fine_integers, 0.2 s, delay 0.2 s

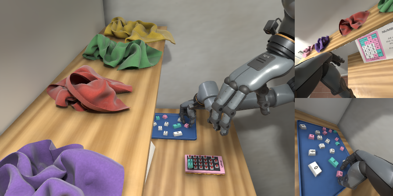R 333 -554 25, -1 0 -100, 21 -98 0, 10, tips 17 28 124, 25 65 125, 6 44 75, -13 40 67. L 500 0 416, 0 0 -100, -100 0 0, 96, tips 17 13 122, 29 -106 123, 6 -107 125, -18 -107 121. Camera 825 399 715, -27 -84 -47, -95 32 -3
33316,-55412,2535,-31197,-3338,122,965,1691,2821,12359,2512,6480,12488,560,4391,7482,-1311,4027,6659,50025,-48,41572,22215,-22212,-12,9600,1685,1265,12195,2906,-10598,12349,560,-10690,12459,-1799,-10703,12099

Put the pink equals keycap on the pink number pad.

33317,-55409,2298,-31217,-3342,90,476,1691,3221,12359,2512,6080,12488,560,4399,7428,-1317,4031,6605,49973,-30,41592,22231,-22198,-5,9600,1684,1265,12195,2906,-10598,12349,560,-10690,12459,-1799,-10703,12099
